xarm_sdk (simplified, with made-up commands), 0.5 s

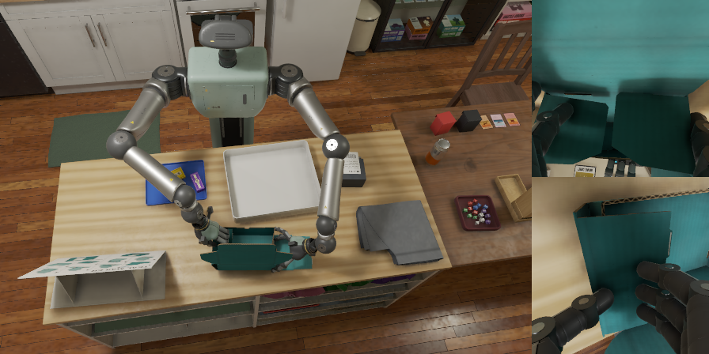R 639 -59 91, 17 32 -93, 4 94 33, 20, tips 0 -15 139, 23 25 146, 0 22 146, -23 22 145. L 659 171 31, -12 -72 -68, 98 -17 1, 111, tips 0 74 145, 23 -80 144, 0 -54 150, -23 -91 136. Base. Camera 1189 31 1584, -49 7 -87, 6 100 4
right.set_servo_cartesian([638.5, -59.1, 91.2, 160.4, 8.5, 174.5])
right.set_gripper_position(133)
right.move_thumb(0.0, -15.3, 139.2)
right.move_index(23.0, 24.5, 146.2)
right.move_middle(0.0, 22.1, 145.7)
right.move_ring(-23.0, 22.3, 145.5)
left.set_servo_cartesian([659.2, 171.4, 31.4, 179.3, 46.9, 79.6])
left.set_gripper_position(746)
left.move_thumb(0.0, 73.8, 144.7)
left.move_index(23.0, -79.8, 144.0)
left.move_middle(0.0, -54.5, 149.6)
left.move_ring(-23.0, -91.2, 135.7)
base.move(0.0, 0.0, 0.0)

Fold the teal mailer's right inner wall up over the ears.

right.set_servo_cartesian([638.5, -57.7, 73.9, 176.9, 8.0, 176.7])
right.set_gripper_position(162)
right.move_thumb(0.0, -21.5, 144.0)
right.move_index(23.0, 20.5, 146.1)
right.move_middle(0.0, 20.6, 146.0)
right.move_ring(-23.0, 21.0, 146.4)
left.set_servo_cartesian([660.8, 171.8, 30.0, 178.7, 46.9, 78.9])
left.set_gripper_position(643)
left.move_thumb(0.0, 56.5, 149.5)
left.move_index(23.0, -50.6, 152.1)
left.move_middle(0.0, -54.6, 149.6)
left.move_ring(-23.0, -88.9, 137.1)
base.move(0.0, 0.1, 0.0)
